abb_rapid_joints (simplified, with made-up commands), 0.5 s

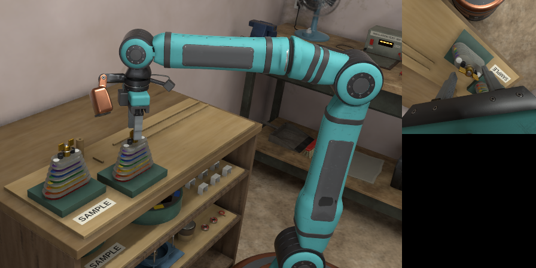R joints -41 -7 99 0 87 -18, 460 345 169, -1 0 -100, -86 51 0, 58. Camera -362 1136 772, 53 -71 -47, -76 -64 10
MoveAbsJ [-40.8,-6.7,99.4,0.2,87.3,-18.4], v10, fine, tool0;
g_MoveTo 58.2;

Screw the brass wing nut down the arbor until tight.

MoveAbsJ [-40.8,-6.5,95.6,0.2,90.9,-18.0], v50, fine, tool0;
